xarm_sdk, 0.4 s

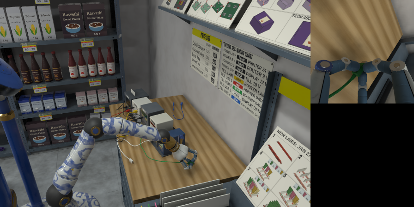R 722 -62 901, 62 -17 -77, 15 -93 32, 9, tips 0 -14 132, 9 5 131, -12 7 132. Base. Camera 119 -898 1790, 38 80 -46, 90 -43 -2
arm.set_servo_cartesian([722.2, -61.7, 901.2, 157.3, -33.5, 22.0])
arm.set_gripper_position(57)
arm.move_thumb(0.0, -14.0, 132.3)
arm.move_index(8.7, 5.2, 131.2)
arm.move_middle(-11.9, 7.4, 132.4)
base.move(0.0, 0.0, 0.0)

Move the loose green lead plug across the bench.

arm.set_servo_cartesian([724.6, -62.7, 887.9, 156.0, -34.7, 22.7])
arm.set_gripper_position(36)
arm.move_thumb(0.0, -12.0, 130.3)
arm.move_index(8.7, 5.2, 130.3)
arm.move_middle(-9.9, 4.4, 130.4)
